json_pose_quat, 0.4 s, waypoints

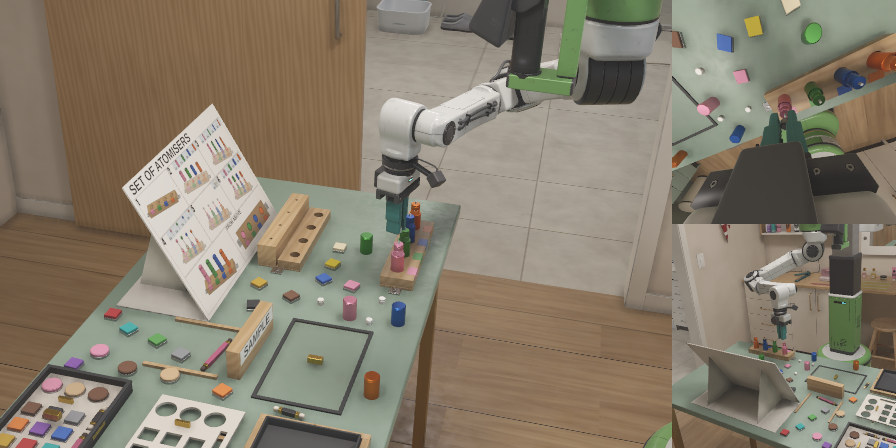R 675 -2 926, 0 0 -100, -20 -98 0, 12. Base. Camera 308 1515 1804, 27 -83 -49, -95 -32 2
{"arm": {"position": [0.675, -0.002, 0.926], "rotation": [0.001, -0.995, 0.102, -0.001], "gripper": 0.012}, "base": [0.000, 0.000, 0.000]}

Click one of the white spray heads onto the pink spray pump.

{"arm": {"position": [0.673, -0.002, 0.918], "rotation": [0.002, -0.995, 0.101, -0.001], "gripper": 0.000}}
